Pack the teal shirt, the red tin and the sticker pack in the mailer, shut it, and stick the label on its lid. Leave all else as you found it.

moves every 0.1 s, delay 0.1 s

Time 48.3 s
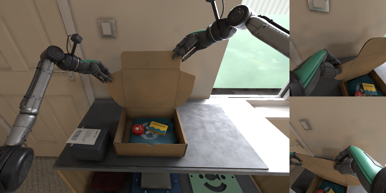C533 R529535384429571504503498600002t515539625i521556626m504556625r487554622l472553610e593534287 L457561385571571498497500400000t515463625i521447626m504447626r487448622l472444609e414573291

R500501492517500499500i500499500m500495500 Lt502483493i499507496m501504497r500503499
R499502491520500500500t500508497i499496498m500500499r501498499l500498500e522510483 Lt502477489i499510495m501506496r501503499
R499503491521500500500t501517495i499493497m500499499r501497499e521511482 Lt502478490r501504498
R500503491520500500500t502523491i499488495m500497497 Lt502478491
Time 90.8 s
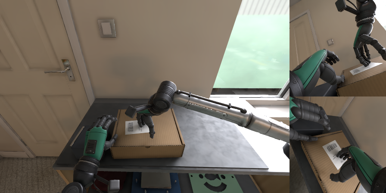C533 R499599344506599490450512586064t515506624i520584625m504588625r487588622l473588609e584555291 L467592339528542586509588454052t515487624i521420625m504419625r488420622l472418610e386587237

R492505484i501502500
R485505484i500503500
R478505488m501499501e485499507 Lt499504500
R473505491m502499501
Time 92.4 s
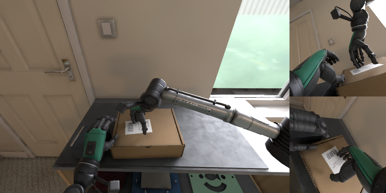C533 R492598348506599490449512585070t515506624i521590625m505593625r487588622l473588609e576554294 L466592339529540587513588455052t516487625i521420625m504419625r488420622l472418610e387587237

R490506487i500498500m498496501
R481506490m499493501
R482499494m501493501
R489486497m502495501
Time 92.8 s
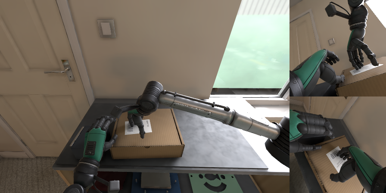C533 R488599344507599490450512586067t515506624i521588625m502589625r487588622l473588609e576554294 L466592339529540587513588455052t515486624i521420625m504419625r488420622l472418610e386587237

R505472498500500500500 L499498501
R526466497503501502500m501500500 L500488500
R544470495506502504500e545490483 L494477500499500502500
R555477493507503505500m500501499e555494473 L483469498498500503500t500499500
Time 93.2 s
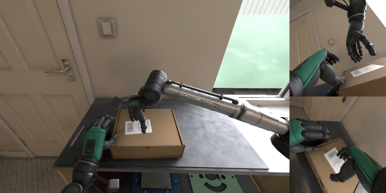C533 R491590343506599491450511586066t515506624i521588625m504586626r487588622l473588609e578551294 L466591339529541587513588454056t513491624i521420625m504419625r488420622l472418610e387587236

R558482493508503505500e556497466 L471470497497501505500t502496500
R559485493508503505500e554498459 L461474496496501507500t502495500
R557487493508502504500e550497455 L461480496496501507500e467410507
R553487494508502504500e543495454 L472485497497501505500e480408519
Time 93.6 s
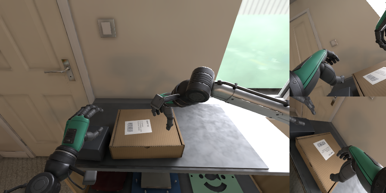C533 R513582340499600502454497589066t515506624i521588625m504587625r487588622l473588609e600549281 L456580338527546584507587450054t514488624i521420625m504419625r488420622l472418610e374567237

R549489494507502504500 L482490498498501504500e495413530
R543490495506502504500 L488493501e503441523
R534492496504502503500 Le503474511
R519496498
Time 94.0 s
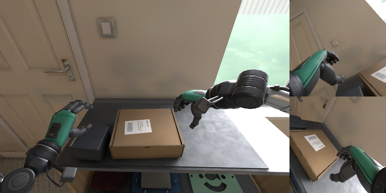C533 R534576338493599515457484589066t515506624i521588625m504587625r487588622l473588609e615547263 L448576336526551582501585447052t514487624i521420625m504419625r488419622l472418610e370533246

R506498499
R500499501500500500500
hold
R500500500
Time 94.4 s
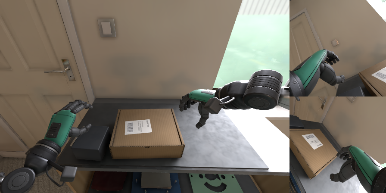C533 R538575338492598515458483589066t515506624i521588625m504587625r487588622l473588609e618546258 L447576337526551582501585447052t514487624i521420625m504419625r488419622l472418610e370532246

hold
hold
L500500499
hold
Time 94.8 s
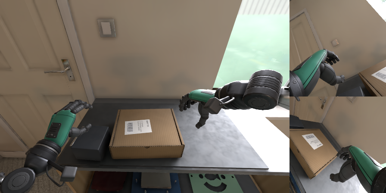C533 R538575338492598515458483589066t515506624i521588625m504587625r487588622l473588609e618546258 L447576337526551582501585447052t514487624i521420625m504419625r488419622l472418610e370533247

hold
hold
R500500500
hold
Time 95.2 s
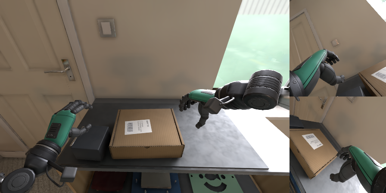C533 R538575338492599515458483589066t515506624i521588625m504587625r487588622l473588609e618546258 L447576336526551582501585447052t514487624i521420625m504419625r488419622l472418610e370533246

hold
hold
hold
hold
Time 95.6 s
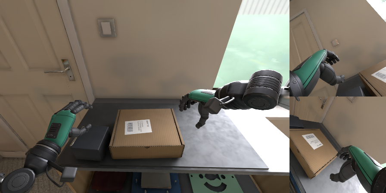C533 R538575338492599515458483589066t515506624i521588625m504587625r487588622l473588609e618546258 L447576336526551582501585447052t514487624i521420625m504419625r488419622l472418610e370533246

done
